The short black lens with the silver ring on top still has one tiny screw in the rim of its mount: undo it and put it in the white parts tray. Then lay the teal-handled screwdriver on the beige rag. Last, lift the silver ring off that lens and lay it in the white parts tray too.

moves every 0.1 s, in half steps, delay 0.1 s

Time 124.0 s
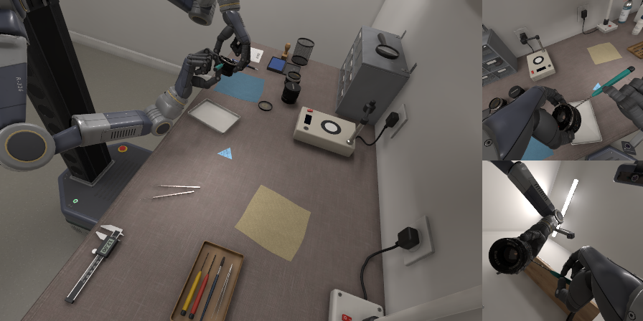C548 R505589413596474513471415544000t518536607i519554608m507546563r490543556l478542551e410607340 L508599436467591474408476531055t514486624i524417625m505416625r490457555l478458551e482594518

hold
R497498497
hold
R497498497
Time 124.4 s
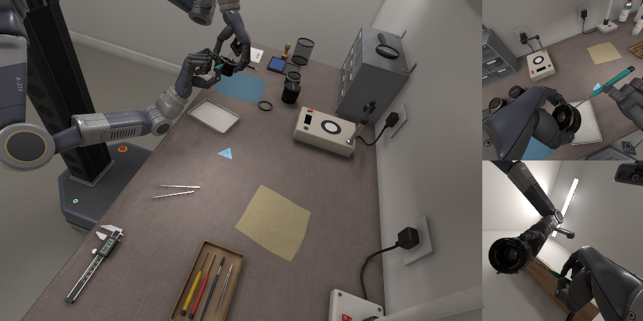C548 R505589412596474513471415544000t518536607i519554608m507546563r490543556l478542551e410607340 L508599436467591474408476531055t514486624i524417625m505416625r490457555l478458551e482594518

R497498497
R499496496501502504500
R499496496504508522500
R497496497509514538500
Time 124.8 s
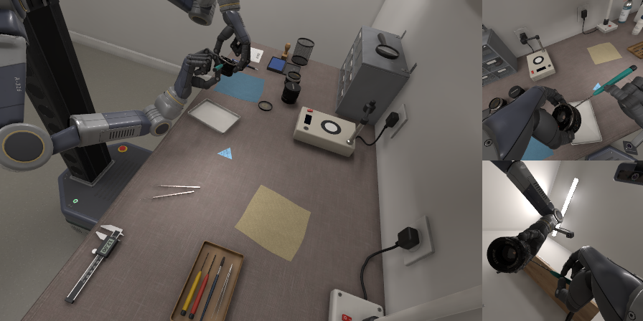C548 R505589411597477511475414544000t518536607i519554608m507546563r490543556l478542551e407608339 L508599436467591474408476531055t514486624i524417625m505416625r490457555l478458551e482594518

R494496500509514539500e442540528 Lt505458487
R494496502509512533500
R498496501507512529500
R500498500506512530500
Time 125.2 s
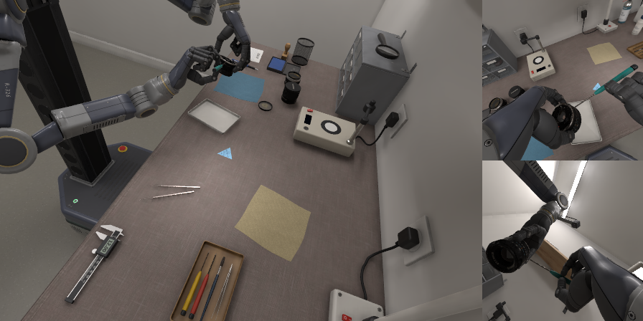C548 R505589411600504500504408539000t518536607i519554608m507546563r490543556l478542551e395617347 L508599436467591474408476531055t515486624i524417625m505416625r490457555l478458551e482594518

R499498498506510530500
R497494499507510527500e468548586
R496492501508510525500
R496496501505508524500e527498498
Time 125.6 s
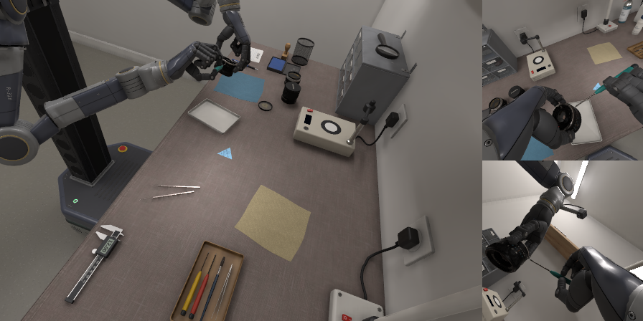C548 R505589410596526493527409532000t518536607i519554608m507546563r490543556l478542551e389626363 L508599436467591474408476531055t515486624i524417625m505416625r490457555l478458551e482594518

R498500501504508526500e552478458
R500500500504510526500e564472455
R500500500506510526500e564474470
R498498501506510526500
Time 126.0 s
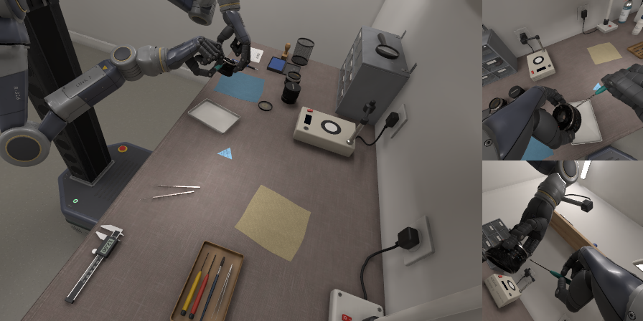C548 R505589410589544488546415527000t518536607i519554608m507546563r490543556l478542551e401621355 L508599436467591474408476531055t515486624i524417625m505416625r490457555l478458551e482594518

R498498501507510527500
R502498499509514539500e595472505
R504498499513520555500
R501496504515522559500
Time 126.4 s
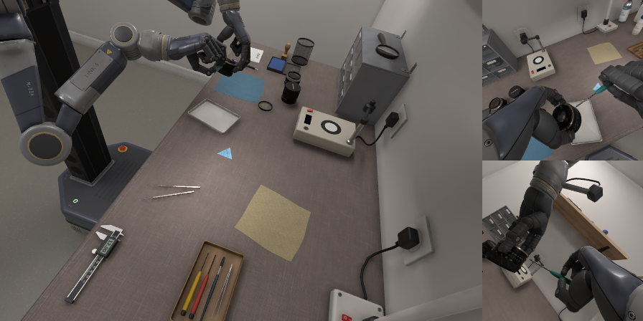C548 R505590410572567484569430516000t518536607i519554608m507546563r490543556l478542551e421615356 L508599436467591474408476531055t515486624i524417625m505416625r490457555l478458551e482594518

R500498504513520553500
R497498503509514539500
R496498501504506520500
hold
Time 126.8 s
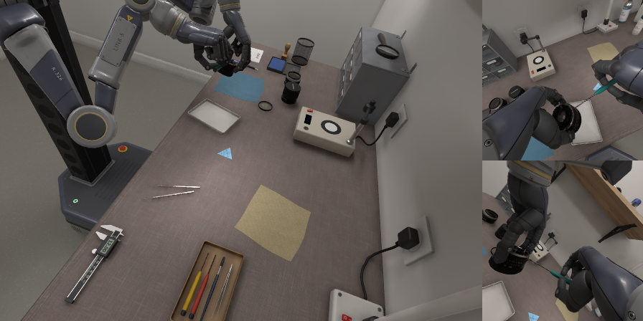C548 R505591411543589483590457502000t518536607i519554608m507546563r490543556l478542551e438606363 L508599437467591474408476531055t515486624i524417625m505416625r490457555l478458551e482594518

R497500499
R498500501 Li497522496m501521494
hold
R498500501
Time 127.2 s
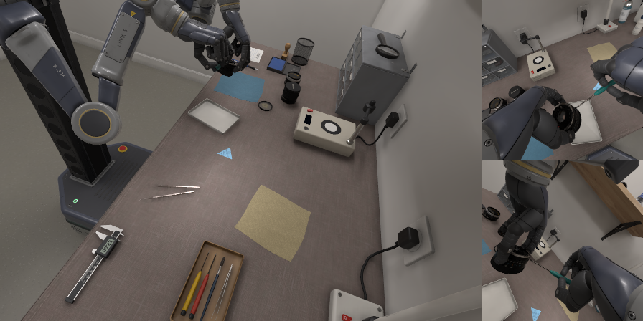C548 R504591411542589483591458502000t518536607i519554608m507546563r490543556l478542551e438606363 L508599436467591474408476531055t515486624i524417625m505416625r490457555l478458551e482594518

R498500501
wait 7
R500498500
hold
hold
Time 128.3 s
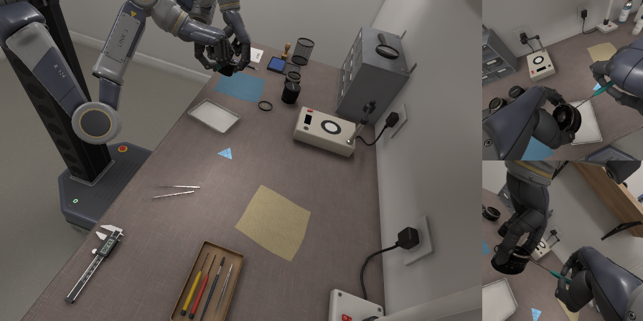C548 R505591411542589483591458502000t518536607i519554608m507546563r490543556l478542551e438606363 L508599436467591474408476531055t515486624i523417625m506416625r490457555l478458551e482594518

hold
R496500501
hold
R499500503
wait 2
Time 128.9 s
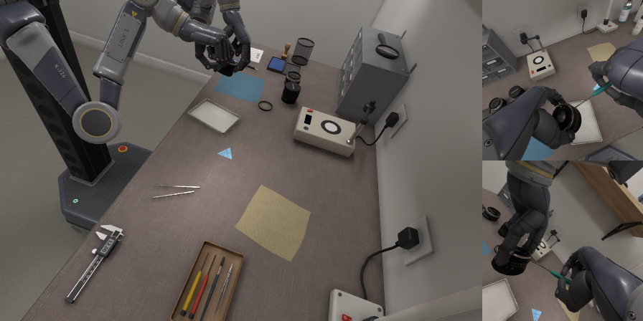C548 R505591412542589483591458502000t518536607i519554608m507546563r490543556l478542551e438606363 L508599437467591474408476531055t515486624i523417625m506416625r490457555l478458551e482594518

R496498501
hold
Lt503458487m501521495
hold
